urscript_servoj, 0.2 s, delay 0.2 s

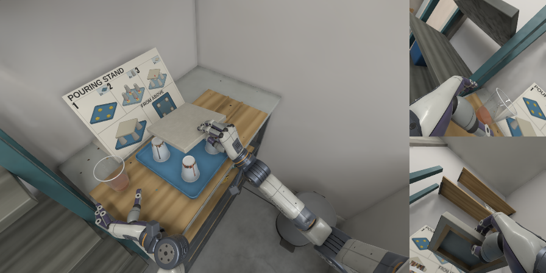R joints 13 17 -7 102 2 12 20, 651 -201 1053, 96 27 -5, 5 1 100, 12, tips 14 30 124, 23 57 125, 5 56 125, -10 43 56, -22 41 51. L joints 23 8 -38 99 -53 -69 150, 663 113 949, 96 -24 -12, -25 -97 0, 96, tips 15 12 123, 21 -104 125, 4 -106 125, -13 -107 121, -27 -103 103. Torso joints 665. Base. Camera 320 50 1515, 51 -40 -77, -63 -78 -1
servoj([0.2342, 0.2984, -0.1286, 1.7828, 0.0430, 0.2123, 0.3439]) # right
rq_move(224) # right
set_thumb([0.014, 0.030, 0.124]) # right
set_index([0.023, 0.057, 0.125]) # right
set_middle([0.005, 0.056, 0.125]) # right
set_ring([-0.010, 0.043, 0.056]) # right
set_little([-0.022, 0.041, 0.051]) # right
servoj([0.4010, 0.1365, -0.6640, 1.7207, -0.9327, -1.2070, 2.6234]) # left
rq_move(0) # left
set_thumb([0.015, 0.012, 0.123]) # left
set_index([0.021, -0.104, 0.125]) # left
set_middle([0.004, -0.106, 0.125]) # left
set_ring([-0.013, -0.107, 0.121]) # left
set_little([-0.027, -0.103, 0.103]) # left
set_torso([0.665])
set_base([0.000, 0.000, 0.0000])

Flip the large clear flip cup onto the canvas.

servoj([0.2375, 0.3185, -0.1435, 1.7495, 0.0534, 0.2612, 0.3622]) # right
rq_move(255) # right
set_thumb([0.017, 0.051, 0.116]) # right
set_index([0.022, 0.048, 0.121]) # right
set_middle([0.005, 0.043, 0.117]) # right
set_ring([-0.011, 0.043, 0.055]) # right
set_little([-0.021, 0.041, 0.051]) # right
servoj([0.4144, 0.1283, -0.6619, 1.6897, -0.9344, -1.1950, 2.6339]) # left
rq_move(7) # left
set_thumb([0.015, 0.006, 0.125]) # left
set_index([0.021, -0.100, 0.126]) # left
set_middle([0.004, -0.102, 0.125]) # left
set_ring([-0.013, -0.102, 0.121]) # left
set_little([-0.027, -0.100, 0.105]) # left
